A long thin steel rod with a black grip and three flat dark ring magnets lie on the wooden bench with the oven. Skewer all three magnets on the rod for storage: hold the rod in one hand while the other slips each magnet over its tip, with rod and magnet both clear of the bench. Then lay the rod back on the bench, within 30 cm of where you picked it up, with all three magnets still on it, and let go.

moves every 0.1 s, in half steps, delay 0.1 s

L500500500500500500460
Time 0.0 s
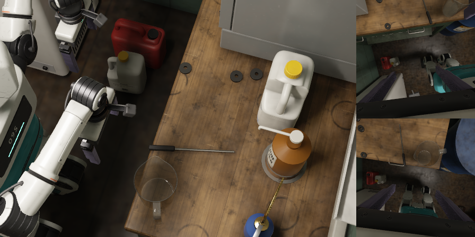C568 R447858382500600500470500405128e408806320 L430859447500600500470500405128e394812510

L506504498500500500460
L515510496500498500460
L532522489498498499460
L549534482497496497460
L564546478497494497460
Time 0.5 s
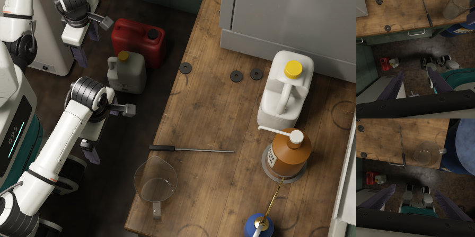C568 R447858382500600500470500405128e408806320 L435862445501600499471499404067e396811510

L578552474495494497476
L583556470495494495500
L585556470495492495500
L582556467495492495500
L578556459494492493500
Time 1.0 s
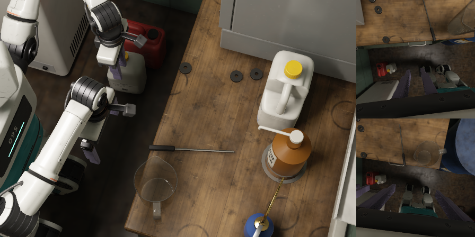C568 R447858382500600500470500405128e408806320 L455877437503600496478496403032e409807503

L571556449494492493500
L564556438494494493500
L558556432494494493500e568502448
L554556427494492493500e574520454
L552556425493492496500e577538457
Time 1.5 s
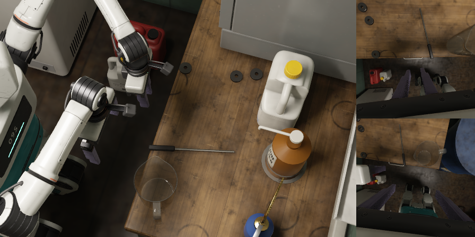C568 R447858382500600500470500405128e408806320 L472892421507599492483493402032e426804489

L552558425493492496500e576548460
L550558428492492494500e567544456
L548558433494492493500e556532447
L540554443495494495500e542524449
L530550458495494495500e531524464
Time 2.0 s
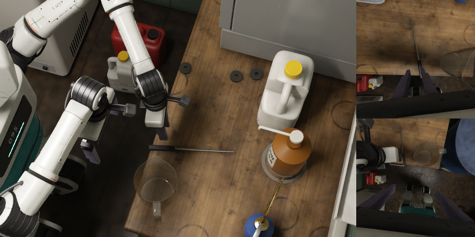C568 R447858382500600500470500405128e408806320 L485909402510599488490489401032e445814474

L518540476e521526486
L507528490495498497500e513524501
L501516496498498499500e506516507
hold
L500500500
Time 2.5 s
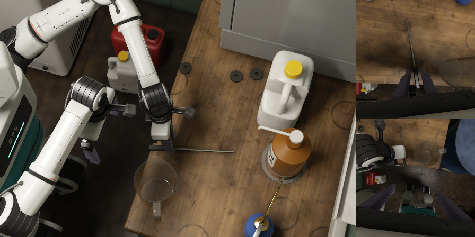C568 R447858382500600500470500405128e408806320 L488917397513598486493486401032e450820470

hold
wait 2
L500502500
L500506500
L498510499
L498510499
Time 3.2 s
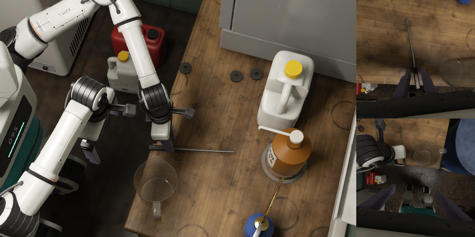C568 R447858382500600500470500405128e408806320 L488918397513598486493486401032e450821470

L498510499
L498510499
L498512499
L499512498
L500510500
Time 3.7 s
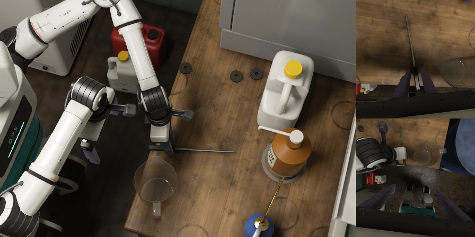C568 R447858382500600500470500405128e408806320 L487921397513598486493486401032e451821469

L500510500
L500510500
L500510500
L500508500
L500506500
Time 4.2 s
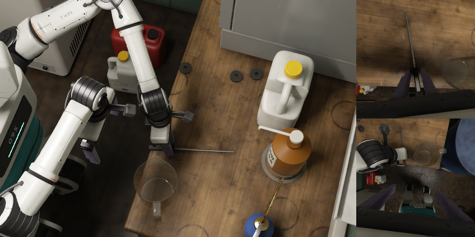C568 R447858382500600500470500405128e408806320 L487923397513598486493486401032e452822468

L500506500
L500506500
L500506500
L500500500
hold
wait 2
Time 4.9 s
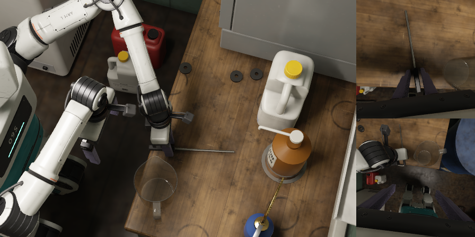C568 R447858382500600500470500405128e408806320 L487924397513598486493486401032e452823468

hold
hold
L500498500
L500498500500500500468
L500498500
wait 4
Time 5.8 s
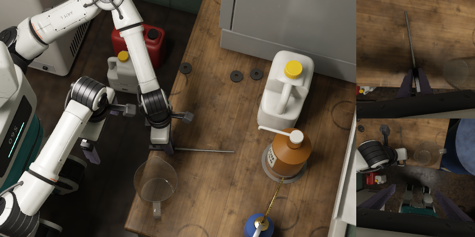C568 R447858382500600500470500405128e408806320 L487924397513598486493486401016e452823468

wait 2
R500500500500500500460 L500492500
R500500500500500500460 L501484502
R500500500500500500460 L503474503499500496500
L507468504498502492500
R508504500501498496500 L513466511496504487500
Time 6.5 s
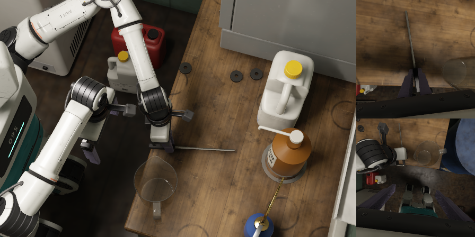C568 R447858382500600500470500405128e408806320 L487921397514598485493486401015e451821469

R521510500502494491460 L519466517494506479500
R537518500506488484460 L525468524490508472500
R554524499508482477500 L530472527488508466500
R568530499508478471500 L533476528490508463500
R577534501510476468500 L531476529490510463500e467518561
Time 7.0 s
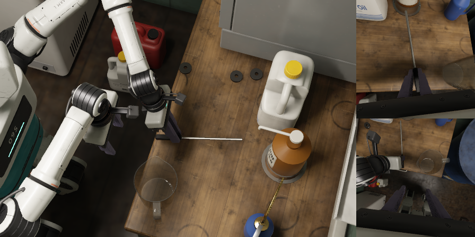C568 R455861382511599504479506402055e409808316 L493912402533591476483481403015e444818480

R580534503511474466500 L530474527490510463500e467534567
R580534503511474464500 L530472527490510463500
R574534506511474464500 L527472528490510463500
R565532517513474465500e506530463 L523472529489508461500
R548532532513474465500e506528471 L513470532489508461500
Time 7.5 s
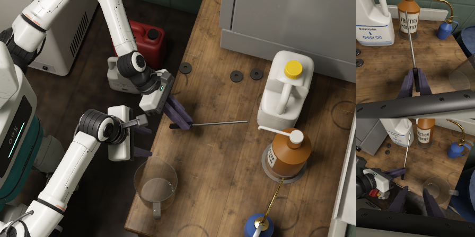C568 R476871382540590518507517402048e411817305 L501905409559572463467479408015e435827498

R533532545511476464500 L504470530489510461500
R517534560511476464500 L494470531489510461500
R507532569512476468500 L490470532490508465500
R500522552508482477500 L492478531495504474500
R499512527505490488500 L496488522498502486500
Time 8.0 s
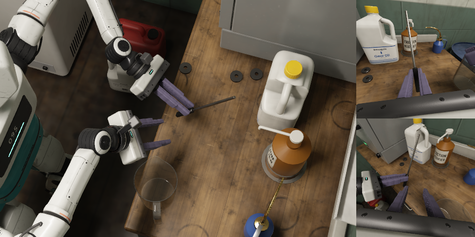C568 R484880395559571538536520409048e414825301 L502897418575544450453482413015e417850516

R500506515502494493500e504508499 L497494503498502492500e475544507
R499506513502496493500 L495494489496504493500e483548505
R502506514502496493500 L494490487493506491500e480558502
R500506515502494493500 L494492493495506491500e473558501
R500506515502494493500 L496496507498502492500e469546502
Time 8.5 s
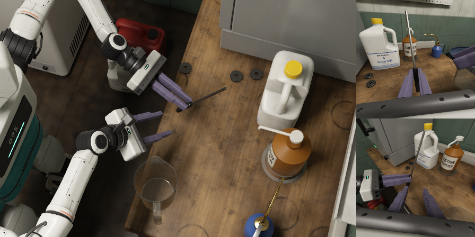C568 R484882401563564544544518412048e415828302 L501895420578534447449484415015e409862519

R500506515502496493500 L496494509498500492500e473534501
R500508515502496493500 L498492507498502492500e475530501
R499508519502494491500 L498490509498502492500e473532499
R500516537505486482500 L492484517495504483500e446556494
R501526562509478473500 L484474525489508470500e418576488
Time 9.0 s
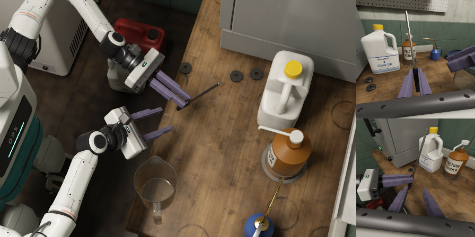C568 R485884405565559549549516415048e417831303 L500893422579528445446486417015e402873519

R504528572512476468500 L480470533488510464500e410570482
R507524569511476466500 L481468535489508461500
R512516557512476468500e509604510 L483470530490506465500e461524488
R515512546509478473500e500610506 L484476525492506471500e464514491
R514506529507486479500e496592507 L488478522493504475500
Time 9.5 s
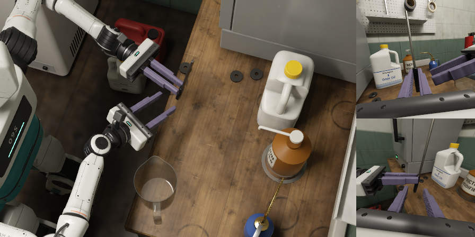C568 R486891423565535567570506429048e422854306 L495886429577498437437495423015e383887516

R511502516504492486500e490572503 L489488511496504485500
R506502507502496493500e495540504 L495494505
hold
hold
R500498500
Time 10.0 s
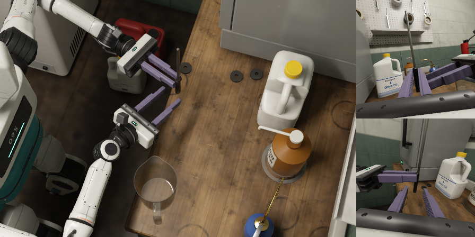C568 R489892427563526573576500435048e421869307 L494883433575486436435500424015e379888515

hold
R503500503
R507502509e498516509
R513506517e499524519
R517508524e502522529
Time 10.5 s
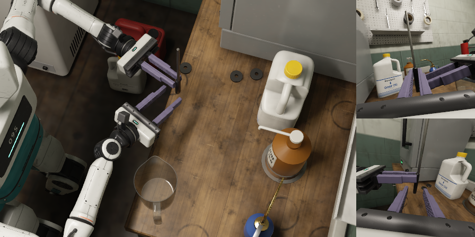C568 R490892428563526573575500434048e421870308 L494882433575486436435500424015e379888515

R520508528e501524533
R520508526e501524533
R516508518e499520525
R510504514e499514517
hold
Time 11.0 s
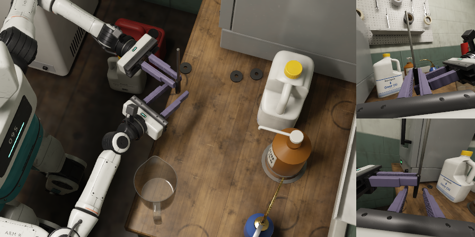C568 R495894434563526573576500434048e421876316 L494882433575486436435500424015e379888515

hold
hold
R502500499500500500460
R502500499500500500460
R500500500500500500460
R500500500500500500460
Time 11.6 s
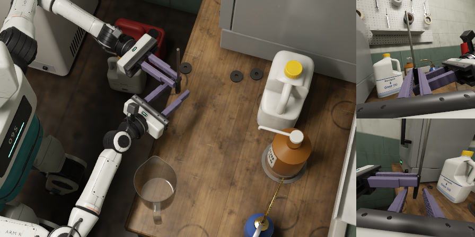C568 R496894435563526573576500435041e422877317 L494883433575486436435500424015e379888515

R500500500
hold
hold
hold
hold
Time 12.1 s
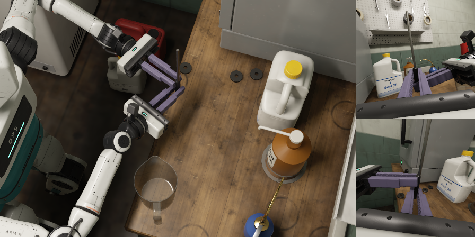C568 R495894435563526573576500435011e421876317 L494882433575486435435500424015e379888516

hold
L500500500500500500540
L500500500500500500540
L500500500500500500540
L500500500500500500540
L500500500500500500540
L501500502500500500527
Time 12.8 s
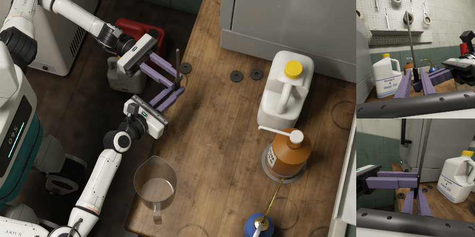C568 R496894435563526573576500435011e421877317 L493882433575486435434500425037e379887516

hold
hold
hold
hold
L498500501
L493502506
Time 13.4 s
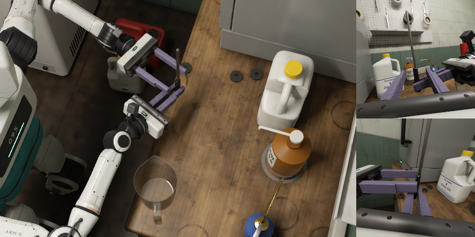C568 R495894435563526573576500435011e421877317 L494882433575486435434500425064e379887516

L483504513500498500500
L473506522
L471510529501498504500
L476514534503494510500
L486520533505490517500
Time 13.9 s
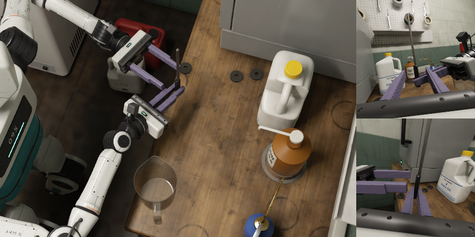C568 R495894435563526573576500435011e422877317 L489884438576488436435500424064e372884517

L500524529505486524500
L512528528506482527500
L516528527506480529500
L513530525509480531500e505494503
L513530525509482531500e508508500
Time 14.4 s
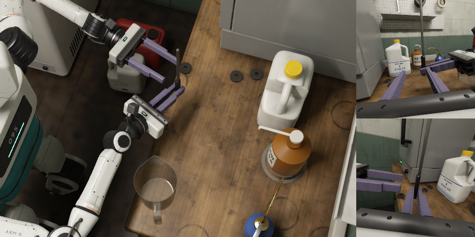C568 R496894435563526573576500434011e421877317 L489891446584509447448491415064e367877518

L513530523506482529500e515514500
L511530524506480529500e526520497
L511530526509480531500e534520501
L511530526509482531500e546520500
L510530526509482531500e553508504
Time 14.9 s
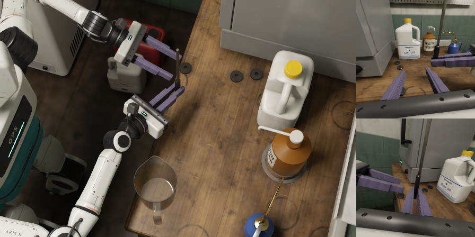C568 R495894435563526573576500434011e421877317 L493899452586537464467486407064e372881518

L510530526509480531500
L508530527507480531500
L508530527507482531500
L507528525509482531500
L506528521509480531500
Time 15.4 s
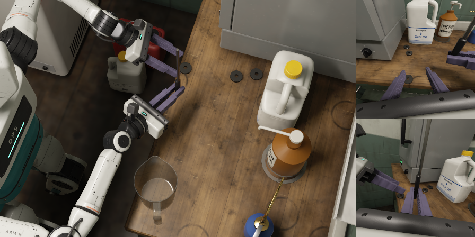C568 R495894435563526573576500434011e421877317 L495907459576562482488487402064e388877520

L507528517509480531500
L506526513509482531500
L503524510508482529500
L502520508508484527500
L502516506506486521500
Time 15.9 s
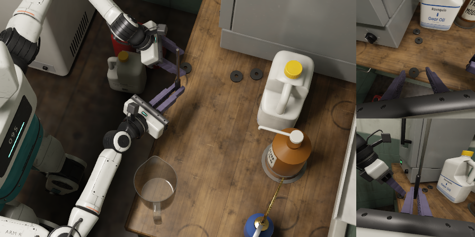C568 R496894435563526573576500434011e421877317 L497914464557582501509495400064e409858519

L501510502502492514500
L500506500500496508500
hold
L500502500
hold
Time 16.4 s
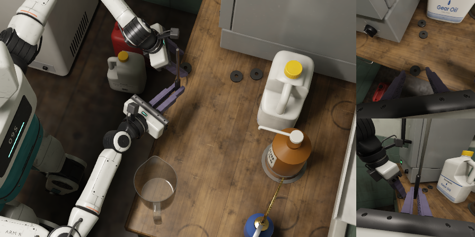C568 R495894435563526573576500435011e421877317 L497916464546588508516500401064e417849516

hold
L502504501
L505510503
L510520506
L512524505
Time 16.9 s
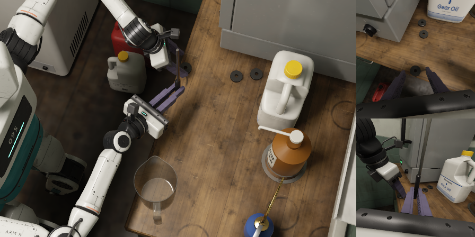C568 R495894435563526573576500435011e422877317 L498918465546588507516500401064e417849516

L514524504
L511522503
L507516502
L504508501
L502504501
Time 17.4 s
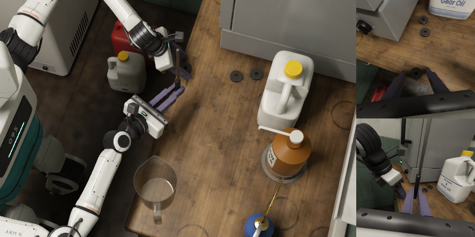C568 R496894435563526573576500434011e422877317 L501924466546588507516500401064e420848515

hold
L500502500500500500460
L500502500500500500460
L500502500500500500460
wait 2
L501500498500500500460
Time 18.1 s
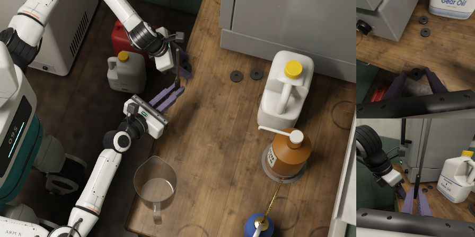C568 R495894435563526573576500435011e422877317 L501924466546588508516500401049e420847514

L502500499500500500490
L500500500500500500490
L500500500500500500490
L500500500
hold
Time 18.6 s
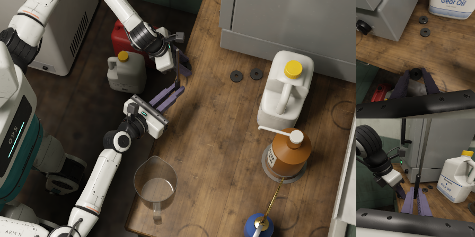C568 R495894435563526573576500435011e422877317 L501924466546588508516500401039e420847514

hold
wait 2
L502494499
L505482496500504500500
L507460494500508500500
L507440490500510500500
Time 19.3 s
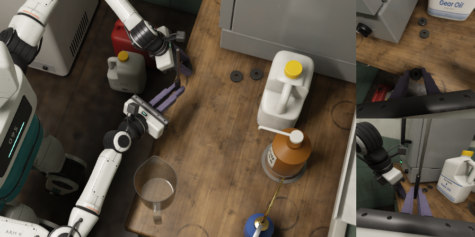C568 R496894435563526573576500435011e422877317 L502922465546588507514500401039e420847514

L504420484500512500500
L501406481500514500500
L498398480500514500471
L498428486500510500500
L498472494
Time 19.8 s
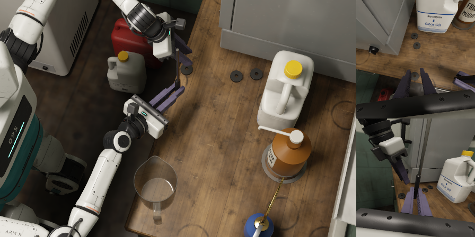C568 R495894435563526573576500435011e422877317 L502898461547588501502500400029e418844515

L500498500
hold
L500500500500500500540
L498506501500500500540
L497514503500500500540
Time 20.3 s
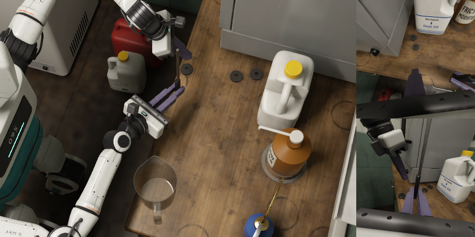C568 R495894435563526573576500435011e422877317 L502897460547588501501500400000e418843515

L495528505500502500540
L491540507500502500535
L488552510500502500500
L488558510500502500500
L488556510
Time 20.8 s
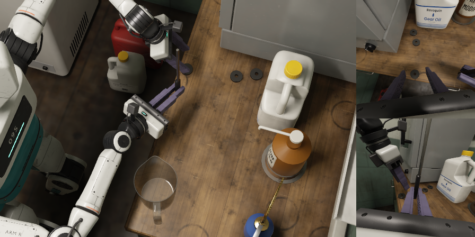C568 R495894435563526573576500435011e422877317 L500907462547588500500500400064e416848516

L490548509500502500500
L493534506
L497522503500502500500
L498510501
hold
